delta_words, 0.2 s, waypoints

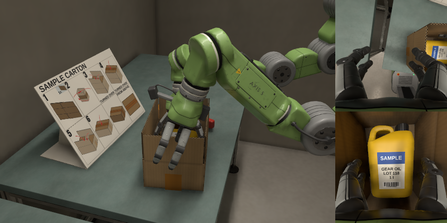R 31 563 861, -6 94 -34, -99 0 16, 126, tips 18 -74 147, 18 74 147, -18 73 146, -18 -74 147. L -2 433 630, -34 94 5, 15 0 99, 91, tips 18 54 146, 18 -53 146, -18 -54 147, -18 54 147. Base. Camera 651, 0 47 88, 100 1 0

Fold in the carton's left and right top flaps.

R up 30 away 1 tipaway 0t500500500i500500500m500501500r500500500 L right 0t500500500i500500500m500500500r500500500
